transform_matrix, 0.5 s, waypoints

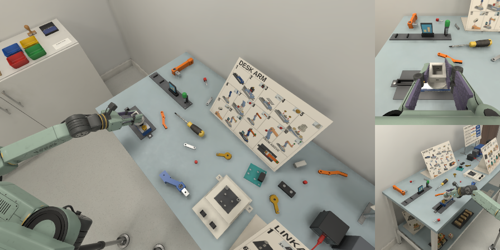R 716 2 103, 69 -44 -57, -54 -84 -1, 32. Base. Camera 350 -393 795, 47 18 -86, 27 -96 -5
matrix: 0.479 -0.542 0.690 0.716 -0.315 -0.840 -0.441 0.002 0.819 -0.006 -0.574 0.103; gripper: 0.032
base: 0.000 0.000 0.000

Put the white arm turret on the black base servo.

matrix: 0.480 -0.542 0.690 0.716 -0.315 -0.841 -0.440 0.001 0.819 -0.006 -0.574 0.091; gripper: 0.000
